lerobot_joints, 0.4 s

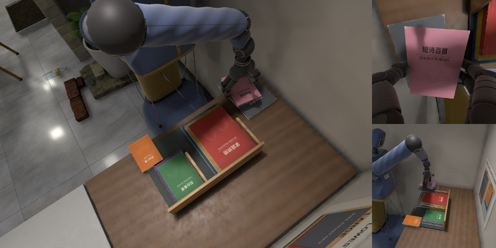R joints 127 4 -114 120 -50 19 -52, 539 163 91, 2 7 -100, -19 -98 -7, 112, tips 0 -68 177, 15 67 179, -15 67 179. Torso joints 532. Base. Camera 959 -301 992, -41 16 -90, 55 83 -10
{"j1.pos": 127.3, "j2.pos": 3.7, "j3.pos": -114.2, "j4.pos": 120.2, "j5.pos": -50.4, "j6.pos": 19.1, "j7.pos": -52.2, "grip.pos": 74, "thumb_x.pos": 0.0, "thumb_y.pos": -67.9, "thumb_z.pos": 176.8, "index_x.pos": 15.2, "index_y.pos": 66.9, "index_z.pos": 178.5, "middle_x.pos": -15.2, "middle_y.pos": 66.6, "middle_z.pos": 178.5, "t1.pos": 531.5, "forward.pos": 0.0, "left.pos": 0.0, "turn_left.pos": 0.0}

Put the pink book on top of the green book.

{"j1.pos": 132.2, "j2.pos": 11.5, "j3.pos": -115.1, "j4.pos": 121.8, "j5.pos": -51.7, "j6.pos": 25.0, "j7.pos": -59.7, "grip.pos": 64, "thumb_x.pos": 0.0, "thumb_y.pos": -40.8, "thumb_z.pos": 176.2, "index_x.pos": 15.2, "index_y.pos": 46.6, "index_z.pos": 179.2, "middle_x.pos": -15.2, "middle_y.pos": 45.5, "middle_z.pos": 178.7, "t1.pos": 531.5, "forward.pos": 0.1, "left.pos": 0.1, "turn_left.pos": 0.0}
